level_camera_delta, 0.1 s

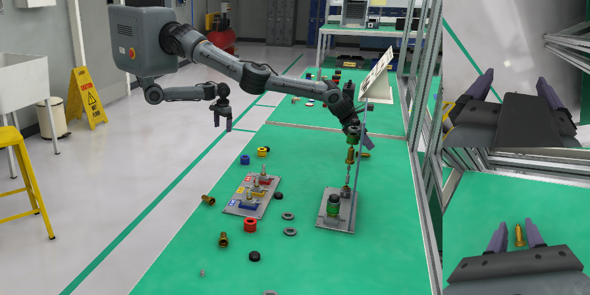R 580 608 1494, 64 76 5, 8 0 -100, 39. L 11 763 2108, 0 100 0, 62 0 -78, 94. Base. Camera 1468, 0 39 92, 100 0 0

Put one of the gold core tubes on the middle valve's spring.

R501500499500500500500 L500500500 B500500500
